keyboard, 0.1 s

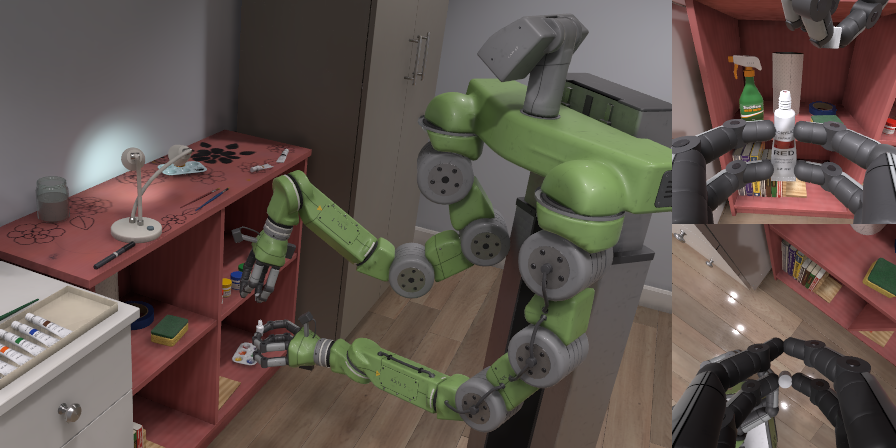R -112 812 1413, -29 95 -7, -24 -1 97, 0, tips 18 -6 146, 18 7 146, -18 13 147, -18 -12 147. L -93 910 1380, -92 11 37, 38 0 93, 12, tips 18 14 130, 18 -14 130, -18 -16 130, -18 17 130. Camera 1534, 4 41 91, 100 -9 0

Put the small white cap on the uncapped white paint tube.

R> d3 f2 s11 q1 L> x12
